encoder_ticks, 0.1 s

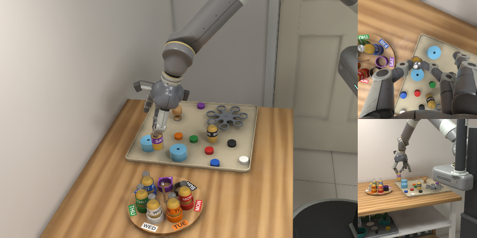R joints -14 45 -12 91 4 29 77, 757 44 144, 35 -3 -94, 5 -100 5, 16, tips 0 -22 175, 30 95 176, 0 18 177, -30 99 175. Torso joints 881. Camera 649 1055 864, 3 -82 -57, -100 2 -8
1891,2561,1907,3082,2093,2379,2919,16,0,-22,175,30,95,176,0,18,177,-30,99,175,881

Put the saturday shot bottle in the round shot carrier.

1844,2560,1912,3083,2087,2385,2924,1,0,-8,170,30,95,176,0,-2,169,-30,99,175,881
